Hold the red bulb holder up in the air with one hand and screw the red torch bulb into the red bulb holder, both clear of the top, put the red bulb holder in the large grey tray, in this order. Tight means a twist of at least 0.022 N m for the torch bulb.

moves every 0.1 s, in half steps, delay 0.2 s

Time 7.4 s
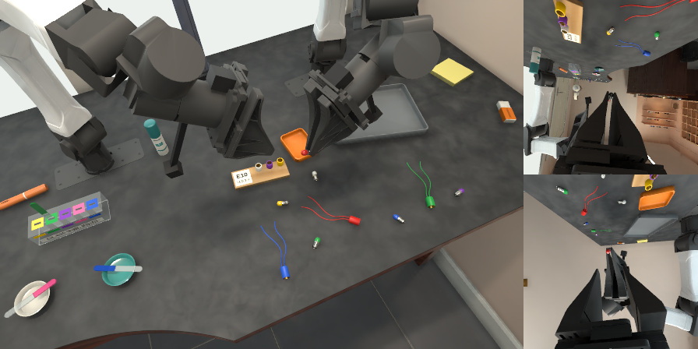C555 R499595333582553522465517592039 L512603336425548454544484412008

hold
R503498500
hold
R506502500
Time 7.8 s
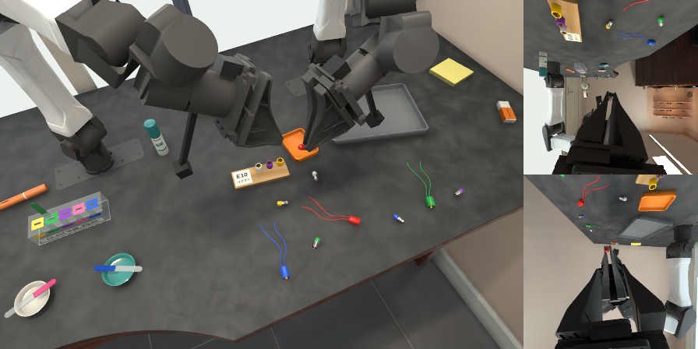C555 R501594334582553524460522589039 L511602337424546454541479411008

R514516501500500500500
R530528500500500497500
R540536499
R542542502502500496493
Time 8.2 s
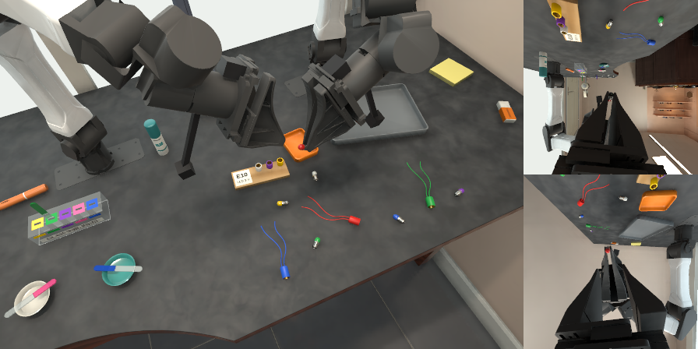C555 R503595334582552524460522589039 L511602337424546454541479411008

R542542504
R537536507
R525524507
R513516505
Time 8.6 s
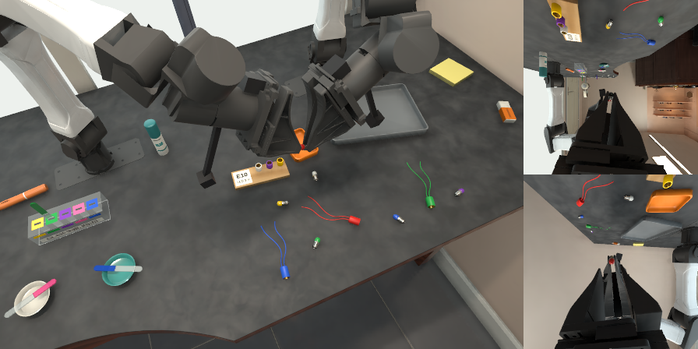C555 R510601335583550524461522589032 L511602337424546454541479411008

hold
hold
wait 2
R500508503501500499488
R500508503503500494500
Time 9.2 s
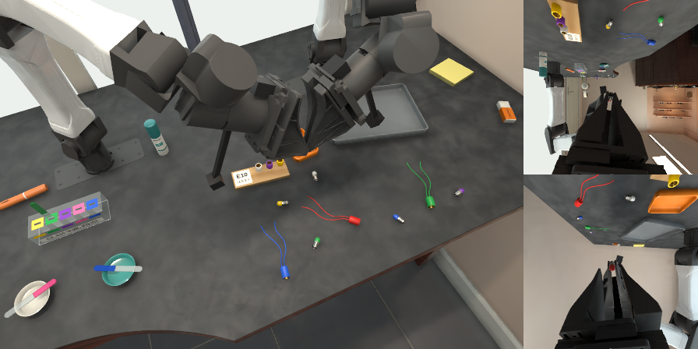C555 R511602335583550524460522589032 L511602337424546454541479411008

R500508506503498492500
R498504507503498492500
hold
hold
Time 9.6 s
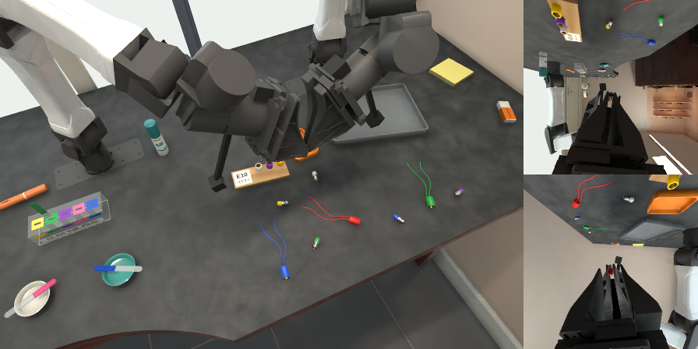C555 R511604336584547525461522589032 L511602337424546454541479411008

R500494500500500497488
hold
hold
R497496503
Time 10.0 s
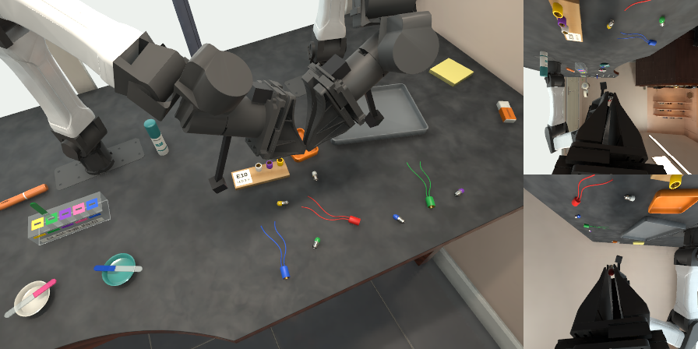C555 R512604335585546525461523589014 L511602337423546455540480411008

hold
hold
hold
R497496503
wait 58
R497496503501500499510
R497496503501500499509
hold
hold
hold
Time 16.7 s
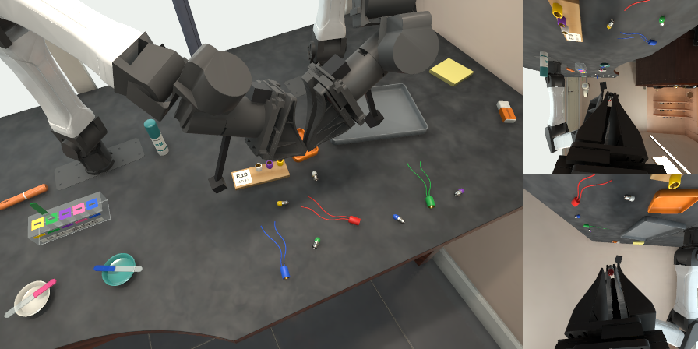C555 R511604336585546525461523589023 L511602337423546455540479411008

hold
R500494503500498503497
R500494503500498506500
R501492499498500507500
R504496499498500504489
hold
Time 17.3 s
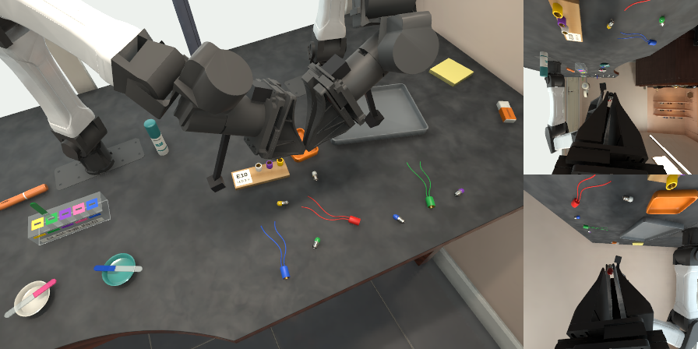C555 R511603336584548525460522589020 L511602337423546455540479411008

hold
hold
R503500500499500501497 L500496500497500500518
hold
hold
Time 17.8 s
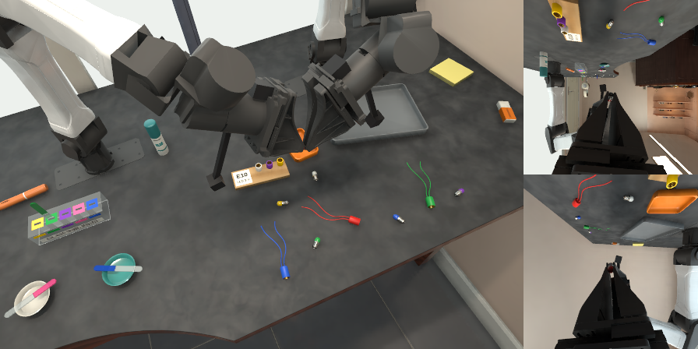C555 R511603336583549525460522589009 L511602337424546455540479411008

hold
hold
hold
hold
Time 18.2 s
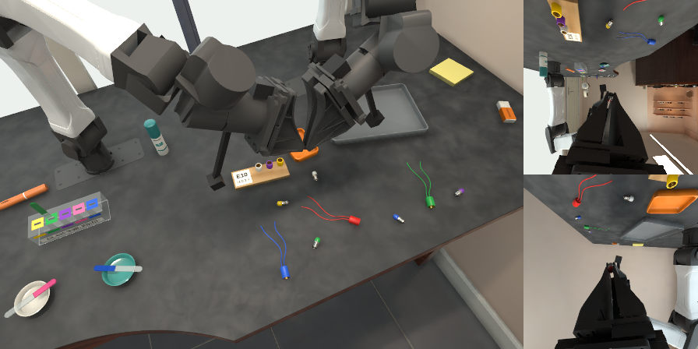C555 R511603336583549525460522589009 L511602337424546455540479411026

hold
R494498497492496500500 L508508500506494500500
R478490491480488496500 L521524499518484499500
R466482487459476491500 L533542497537468496500
R461476484437462482500 L536556494555452495500
